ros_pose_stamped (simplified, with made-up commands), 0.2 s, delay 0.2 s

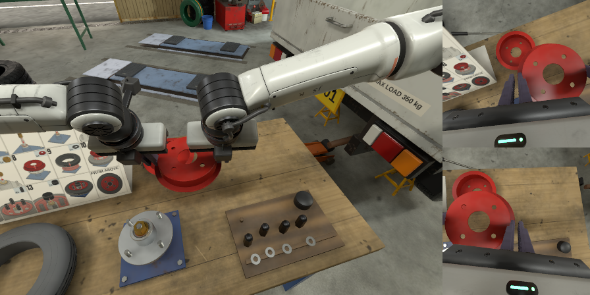R 479 -71 975, 40 -8 -91, -13 -99 3, 9. L 499 108 976, 41 -2 -91, -9 -100 -2, 10. Base. Camera 149 -13 1363, 68 -11 -72, -16 -99 0
right_pose: {position: {x: 0.4786, y: -0.0714, z: 0.9755}, orientation: {x: 0.976, y: -0.059, z: 0.206, w: 0.027}}
right_gripper: {position: 0.0095}
left_pose: {position: {x: 0.4986, y: 0.1079, z: 0.9759}, orientation: {x: 0.976, y: -0.048, z: 0.211, w: 0.001}}
left_gripper: {position: 0.0096}
base: {forward: 0.0000, left: 0.0000, turn_left: 0.000}

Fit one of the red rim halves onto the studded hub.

right_pose: {position: {x: 0.4113, y: -0.0017, z: 0.9845}, orientation: {x: 0.976, y: -0.058, z: 0.208, w: 0.013}}
right_gripper: {position: 0.0121}
left_pose: {position: {x: 0.4302, y: 0.1585, z: 0.9846}, orientation: {x: 0.977, y: -0.052, z: 0.206, w: 0.013}}
left_gripper: {position: 0.0122}
base: {forward: -0.0001, left: 0.0001, turn_left: 0.000}
